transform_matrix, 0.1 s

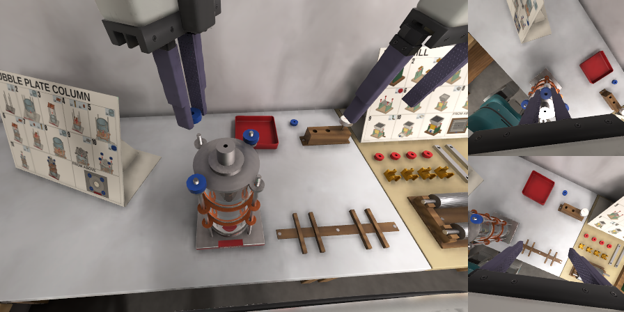R 403 -280 318, 13 4 -99, 26 -96 0, 120. L 396 43 326, 0 0 -100, 85 -52 0, 27. Base. Head -4 51. Camera 146 -6 522, 63 -4 -78, -7 -100 0
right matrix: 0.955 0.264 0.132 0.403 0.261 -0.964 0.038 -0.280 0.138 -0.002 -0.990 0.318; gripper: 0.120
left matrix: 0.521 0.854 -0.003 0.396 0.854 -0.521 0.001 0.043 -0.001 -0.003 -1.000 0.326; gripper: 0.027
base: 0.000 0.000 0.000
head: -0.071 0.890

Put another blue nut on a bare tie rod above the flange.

right matrix: 0.955 0.264 0.132 0.404 0.262 -0.964 0.038 -0.280 0.138 -0.002 -0.990 0.318
left matrix: 0.504 0.863 -0.003 0.397 0.863 -0.504 -0.001 0.039 -0.003 -0.002 -1.000 0.304; gripper: 0.015
